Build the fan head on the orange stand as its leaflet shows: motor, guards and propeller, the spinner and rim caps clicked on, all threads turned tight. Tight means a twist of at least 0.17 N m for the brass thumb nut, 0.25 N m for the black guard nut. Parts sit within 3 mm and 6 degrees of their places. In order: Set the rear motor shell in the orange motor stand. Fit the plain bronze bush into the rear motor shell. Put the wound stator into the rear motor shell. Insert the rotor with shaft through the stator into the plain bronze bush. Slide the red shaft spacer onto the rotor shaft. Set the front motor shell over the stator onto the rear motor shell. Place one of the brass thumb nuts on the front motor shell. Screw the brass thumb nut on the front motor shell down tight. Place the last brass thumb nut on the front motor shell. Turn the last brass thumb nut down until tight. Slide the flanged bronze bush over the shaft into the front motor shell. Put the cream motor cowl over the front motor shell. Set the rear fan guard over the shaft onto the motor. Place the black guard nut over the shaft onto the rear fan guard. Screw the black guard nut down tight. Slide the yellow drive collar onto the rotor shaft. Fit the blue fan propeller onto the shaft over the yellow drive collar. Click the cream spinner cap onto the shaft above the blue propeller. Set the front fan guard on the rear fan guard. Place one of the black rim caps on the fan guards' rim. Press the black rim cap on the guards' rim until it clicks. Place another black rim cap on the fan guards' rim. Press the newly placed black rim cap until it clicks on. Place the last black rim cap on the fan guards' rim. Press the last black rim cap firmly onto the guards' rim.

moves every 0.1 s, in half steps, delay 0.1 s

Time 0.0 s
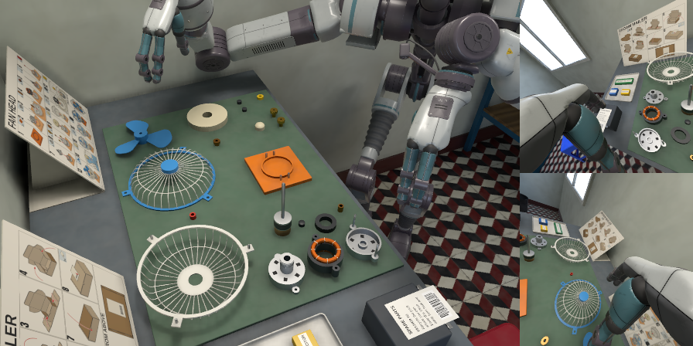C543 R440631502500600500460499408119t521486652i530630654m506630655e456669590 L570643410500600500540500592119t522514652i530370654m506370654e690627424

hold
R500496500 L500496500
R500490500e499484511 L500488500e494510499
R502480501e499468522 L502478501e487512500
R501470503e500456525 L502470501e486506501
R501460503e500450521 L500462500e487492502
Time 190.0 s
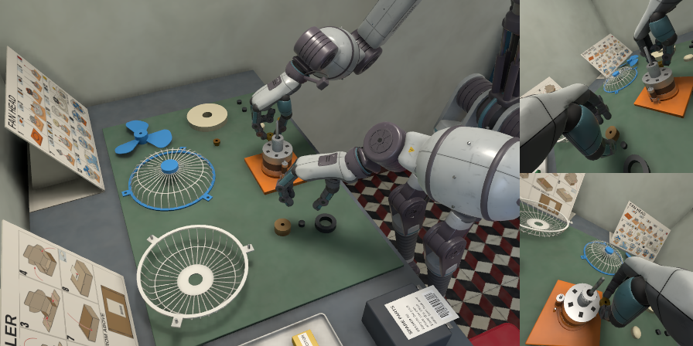C543 R501680493500600498400500493005t520540653i524577654m508554587e577675589 L521683431480598504596521484044t521474653i534410654m509410654e635601346

R500500500502482501500t501499500i500501500
R500500500500458500500
R499500502500434500500t500499500i500502500
R499500502500420500500
R499500502498416499500t500499500i499502500m500500504
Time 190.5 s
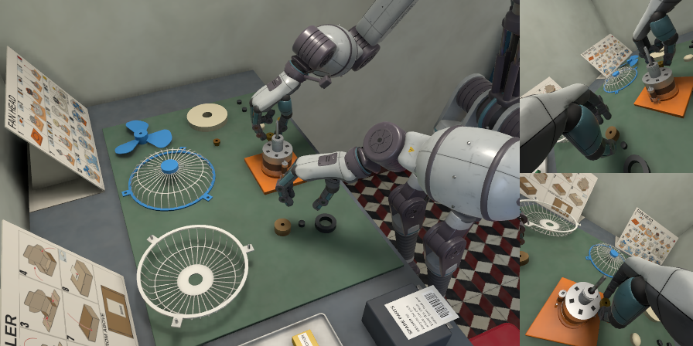C543 R501680493499600500404500472008t521538653i524579654m508554589e574671596 L521683431480598504596521484044t521474653i534410654m509410654e635601346

R499500502496434498500t501503501i500498501
R500498500496462498500
R501500498496492498500t500499500i500496500
R500500500498516499500t500503499i500498499
R500500500498542499500t501512497i502490497m500500498
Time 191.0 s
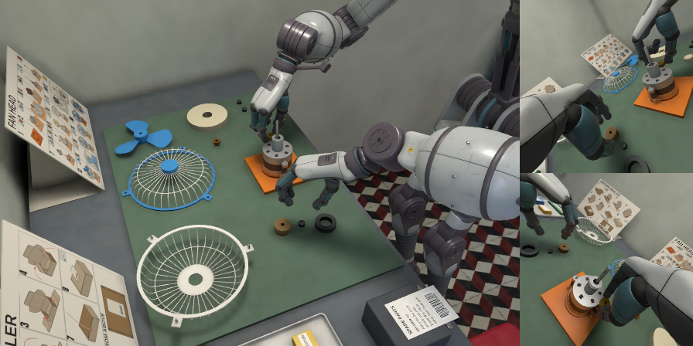C543 R501680493500600500426500433009t521537654i523579655m508554593e568661610 L521683431480598504596521484044t521474653i534410654m509410654e635601346

R500500500500568500500t502521494i503482494m500499496e530548435
R500500500502582501500t503527491i504476492
R501498498502586501500t504525492i503477492m500500497
R501498498502568501500t503511497i501490497m500501500
R500498500504540502500t502499500i500501500m500501502
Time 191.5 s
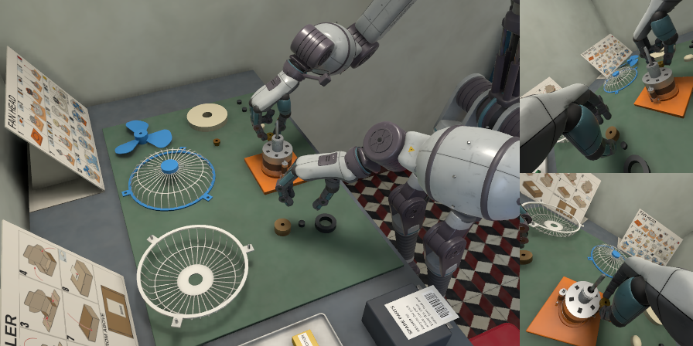C543 R501680493500600498402500482004t518540653i524576654m509553589e576672593 L521683431480598504596521484044t521474653i534410654m509410654e635601346

R499498502504506502500i500502500
R499498502502482501500t502499500i500502500
R499500502502458501500t501499500
R500500500500434500500t501499500i500502500e472456582
R500500500500420500500t501497500i500504500
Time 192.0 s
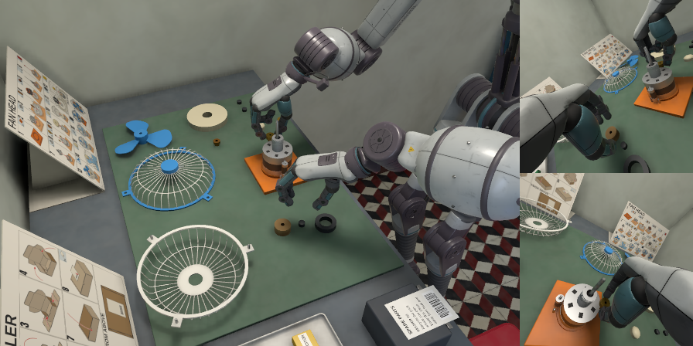C543 R501680493499600500401499485009t520537653i524579655m509554591e576673592 L521683431480598504596521484044t521474653i534410654m509410654e635601346

R499500502498416499500t501500500i499502500m500500502
R499500502496432498500i500497500
R499498502496462498500t501501500i500497500
R501500498496494498500i500496500
R501500498498516499500i500496500
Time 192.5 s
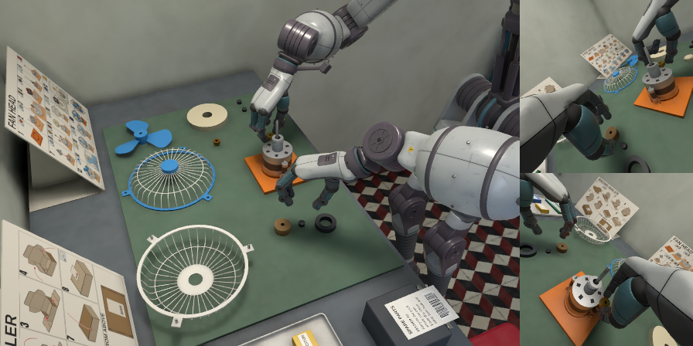C543 R501680493499600501426500433010t521537653i524579655m509554593e567660610 L521683431480598504596521484044t521474653i534410654m509410654e635601346

R501500498498542499500
R500500500500566500500t501510498i501492498m500500498
R502500501500582500500t502519494i503484494m500499496
R502500501502586501500t503526491i504478491
R502498501502566501500t502524492m500500496
